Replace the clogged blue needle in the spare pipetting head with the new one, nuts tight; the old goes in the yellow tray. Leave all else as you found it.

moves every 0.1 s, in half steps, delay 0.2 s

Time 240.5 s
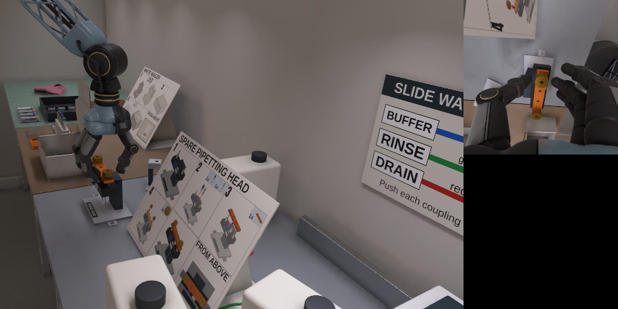C521 R428605483500600500429499429041t500467676i530547678m500531678r470547678e336466487

R500500500502398500500
R498498500502398500500
R498500500502396500500
R498500500502396500500
R500498500502398500500
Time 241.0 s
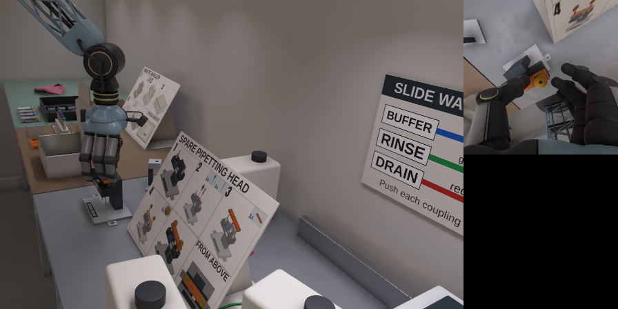C521 R428605484500600499512499401041t500467676i530547678m500531678r470547678e338463476

R500500498502398500500
R498500500500398500500
R498500498500398500500
R500498500502398500500
R500500498502396502500
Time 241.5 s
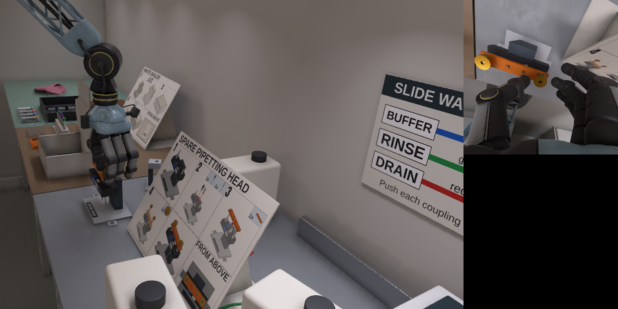C521 R427605483501600500585499448041t500467676i530547678m500531678r470547678e340461466

R500500498500396500500
R500500500500398500500
R500498500502398500500
R502498498502398500500
R500500496500398500500
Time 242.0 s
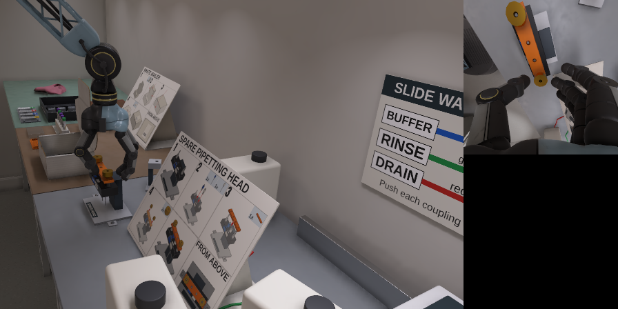C521 R427605483501600500594499534041t500467676i530547678m500531678r470547678e343461455

R500500500500398500500
R500500500500396502500
R502500498502396502500
R500500498502398500500
R500500500502398500500
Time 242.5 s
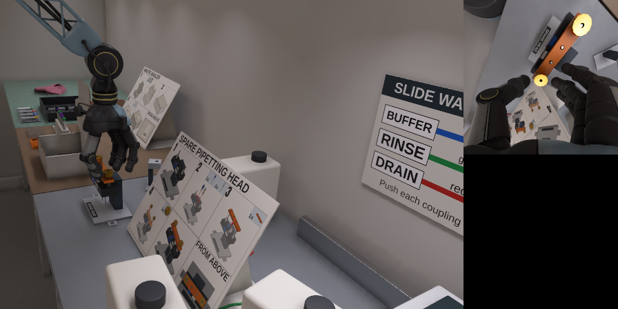C521 R427605483500600500540500592041t500467676i530547678m500531678r470547678e345462447

R500500500500398500500
R502500500500396500500
R502500500500396500500
R500500502502398500500
R500500502502398500500
